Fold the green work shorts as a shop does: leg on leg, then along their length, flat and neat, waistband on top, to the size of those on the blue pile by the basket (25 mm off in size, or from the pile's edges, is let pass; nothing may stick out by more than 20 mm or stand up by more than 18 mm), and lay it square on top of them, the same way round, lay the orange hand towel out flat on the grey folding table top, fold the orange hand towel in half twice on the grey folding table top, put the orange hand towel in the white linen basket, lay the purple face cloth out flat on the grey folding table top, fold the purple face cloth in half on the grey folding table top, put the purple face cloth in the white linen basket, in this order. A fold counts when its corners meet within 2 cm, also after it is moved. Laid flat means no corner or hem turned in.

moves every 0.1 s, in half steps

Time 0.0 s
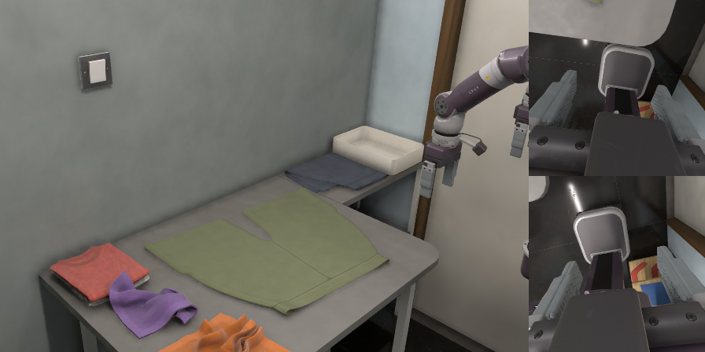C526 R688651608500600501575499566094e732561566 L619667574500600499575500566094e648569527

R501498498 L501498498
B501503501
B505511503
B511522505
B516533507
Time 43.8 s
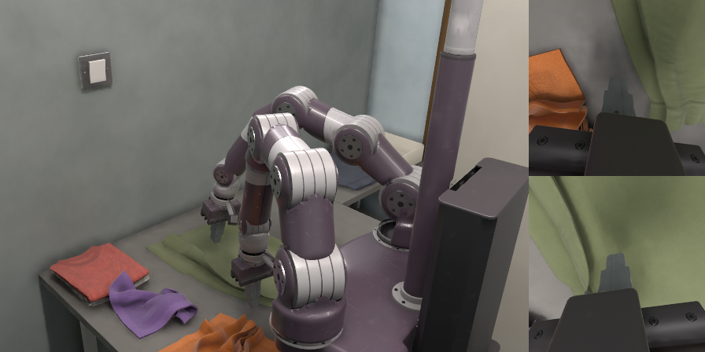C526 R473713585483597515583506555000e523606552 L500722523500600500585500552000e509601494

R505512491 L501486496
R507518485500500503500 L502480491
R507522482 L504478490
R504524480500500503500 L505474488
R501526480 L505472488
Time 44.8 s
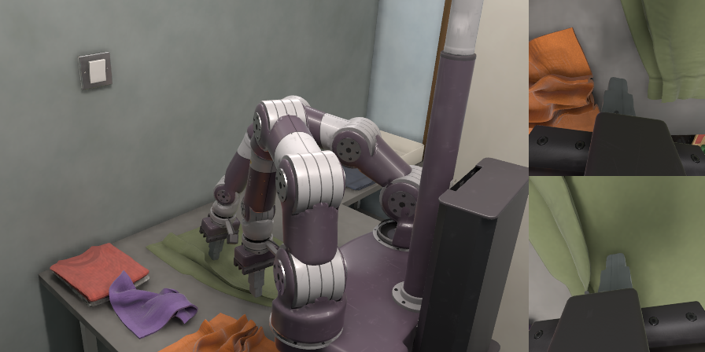C526 R471722577481597515583508555000e519611549 L502710518500600500585500552000e512591487

R473500485 L509476489
R469498484 L508478491
R468498485 L508480491
R469498489 L507484492
R472498492 L505486494
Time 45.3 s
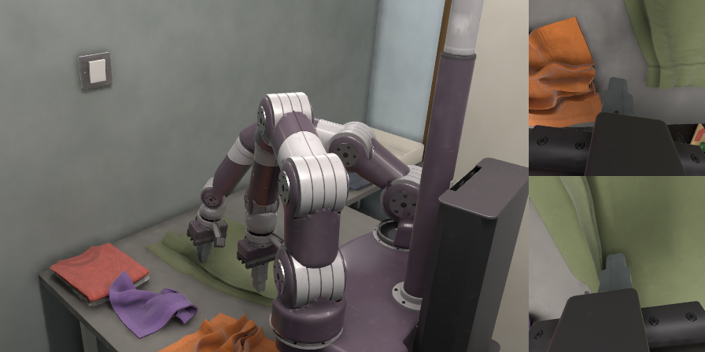C526 R463723573481597515583508555000e516615546 L504705516500600500585500552000e514587482

R471498496500500503500 L504490495
R473498501 L505492497
R473498503502500504500 L507492498
R471498506503500505500 L507492501
R470498511503500505500 L507492501
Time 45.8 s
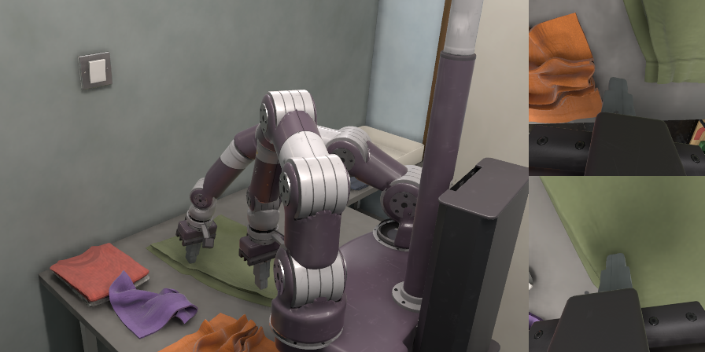C526 R455723574478596516583509555000e514619545 L505703516500600500585500552000e515586481

R471498512505500504500 L507494501
R470498514506500505500 L507494501
R471498512505500507500 L507496501
R471498512503500505500 L507498501
R471496512503500505500 L506498502
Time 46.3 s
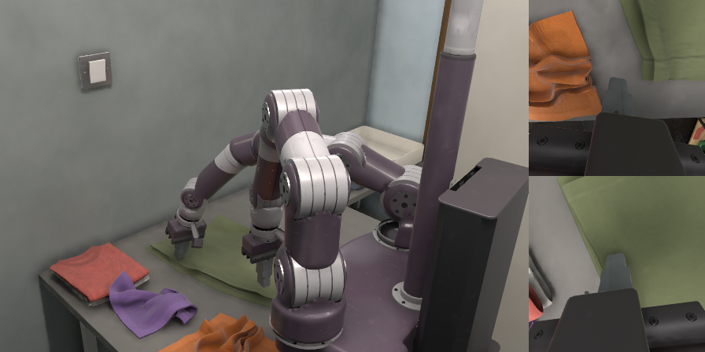C526 R447723577475595520583511555000e512625546 L507702517500600500585500552000e516585481

R471498515505502507500 L506498502
R473498516505502507500 L506498502
R472498518503500505500
R472496518503500505500 L504498501
R473498516505500507500 L506498502
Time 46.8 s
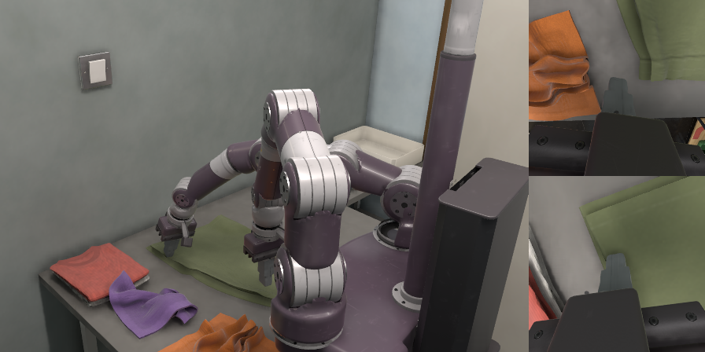C526 R439723582471593523583513555000e511632546 L508702517500600500585500552000e516585481

R471498515505500507500 L506498502
R473498513503500505500 L506500502
R474496509502500507500 L505500504
R478496504502500507500 L505498504
R477494499503500505500 L506498502
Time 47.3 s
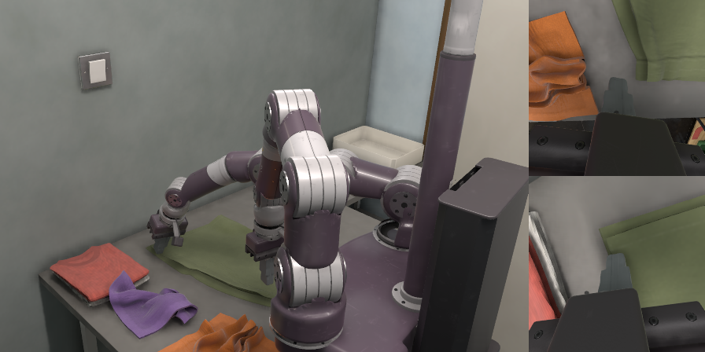C526 R432722585466591525582516555000e510640547 L509702519500600500585500552000e517585482

R477492493503500505500 L507498501
R477486490500500506500 L507498504
R476484488500500506500 L507498504
R479484487500500506500 L507500504
R485486490 L506500502
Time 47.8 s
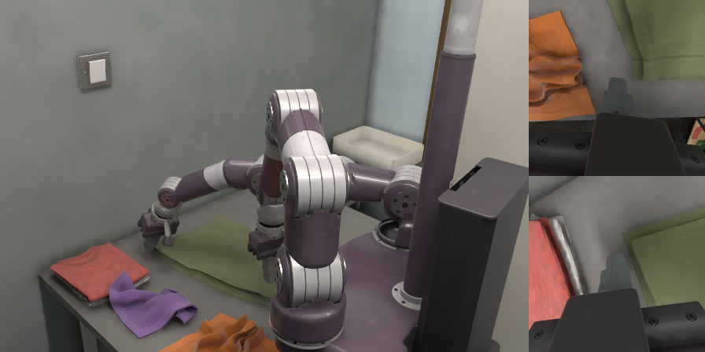C526 R425719582462589526581519555000e509645545 L510702520500600500585500552000e518586482

R491490492 L504498501
R495494493 L504498501
hold
hold
R503496500
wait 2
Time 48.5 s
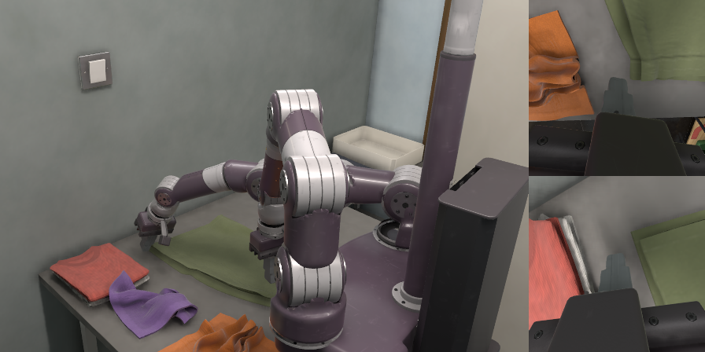C526 R424718581461588526581520555000e509647544 L511702520500600500585500552000e518586483

hold
R506498500
hold
hold
hold
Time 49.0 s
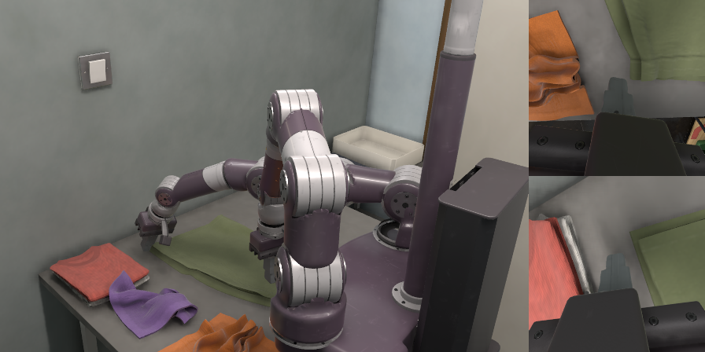C526 R424718582461588526581520555000e509646544 L511702520500600500585500552000e518586483

R513490500501498498510 L496496502500506500510
R526480504501494496508 L488496505500512500508
R539466504501488490500 L482494508500520500500
R550460506502484486504 L478492510500526500504
R559456508503480484500 L471492512500530500500
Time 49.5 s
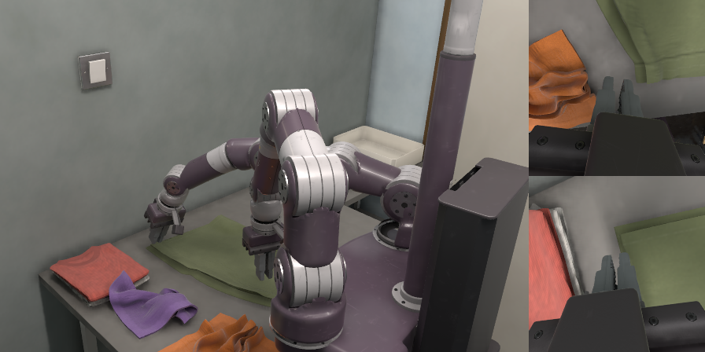C526 R433712583465591524576513563010e510631546 L506701522500600500593500537011e516586483

R564456508502478483507 L468492515500532500504
R566458509502476483500 L470492516502532501500
R563462510502474483504 L470494519500532503505
R563472510500474484500 L472496521500530503500
R562480508502474486505 L475496523500528500504
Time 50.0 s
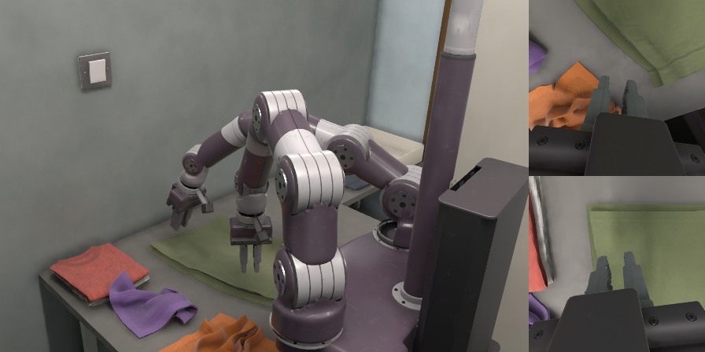C526 R449703586473595518561502579024e517613549 L498699527500600500600500509024e512587486

R562490508502474486500 L476498524500528500500
R560494510502474486504 L476498524502528501504
R560498510502472486500 L478500526502526501500
R560500510502470486503 L478502526500526500504
R560500510500470487500 L478502526500526500500
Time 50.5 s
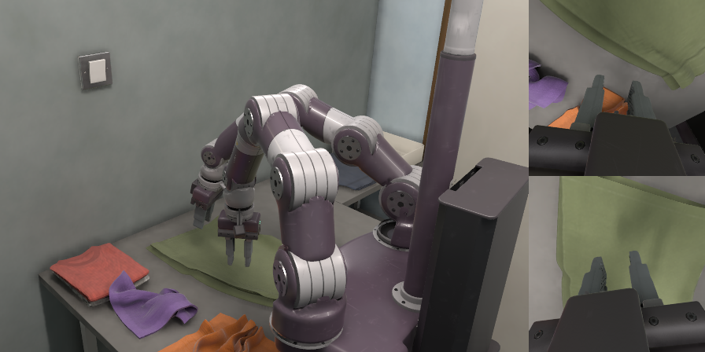C526 R465702589481597514538494592031e523605552 L491700535501600500599499483032e508591490

R560500510499470486504 L476502527502524501504
R560500510500470487500 L476504527502524501500
R559500508500470487504 L476504527502524501504
R557500507499470489500 L478504526500522503500
R554500507499470489504 L476504527502522501504
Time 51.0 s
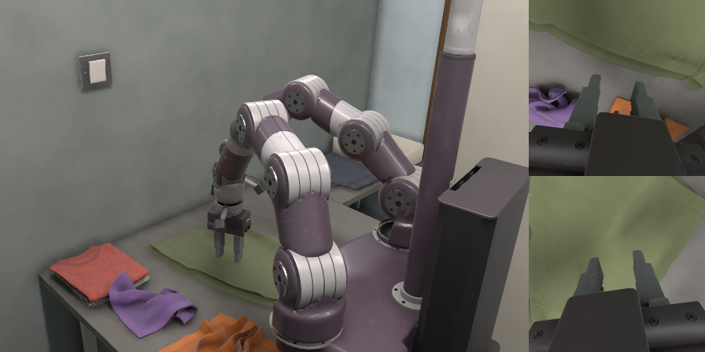C526 R480703592488599510509492599043e529600556 L485701542500600500592500462044e504595495

R554502507499468489500 L478506526500522500500
R550502506499468489504 L476508524500522500504
R549504505498470490500 L476508524502522501500
R546504505499470492504 L478508526502520501503
R543504503498468493500 L478508526502520501500
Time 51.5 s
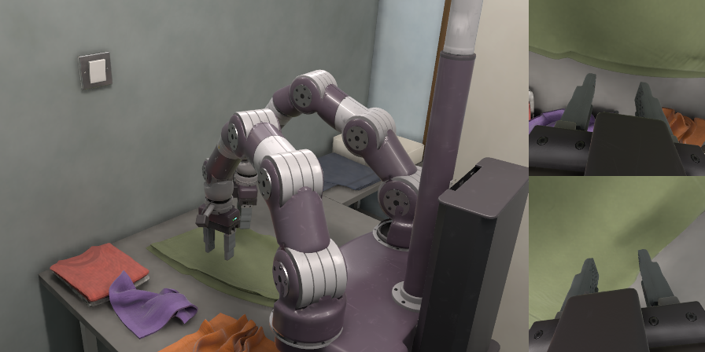C526 R493704595494600506479493598051e534598559 L478704550501600499583499444051e500601500

R538504501498468493503 L478508526502520501503
R537508500498470493500 L478512526502518501500
R534512500498470496503 L481516526500518500503
R533518499498468496500 L482520527500518500500
R528520498497468495500 L484522528502516501500
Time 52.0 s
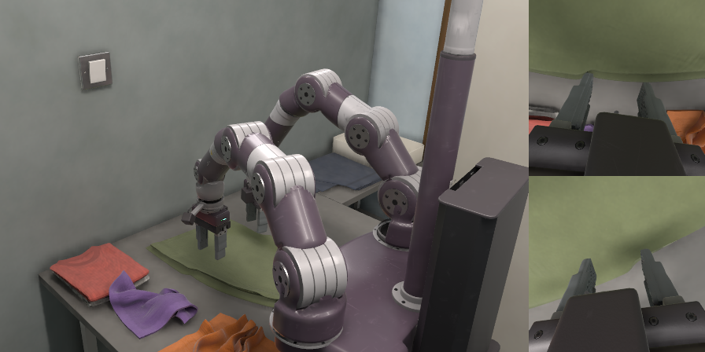C526 R502708595498600503451497587057e537598562 L473708557501600499572499430057e497610505

R525522498497472495500 L485524524502514501500
R521520497497476497503 L486522522502512501504
R517516496498480499500 L490518518502510501500
R511510496498484499500 L494512510502508501500
R507504498 L496504505
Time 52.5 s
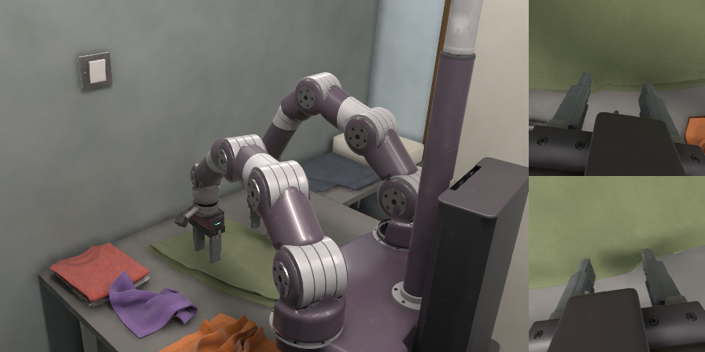C526 R507713595500600500435500576060e537600564 L470714563500600499565500424061e495618509

R503500497
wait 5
R500498497
L501498498
hold
R500498497
hold
R498502499 L500502497
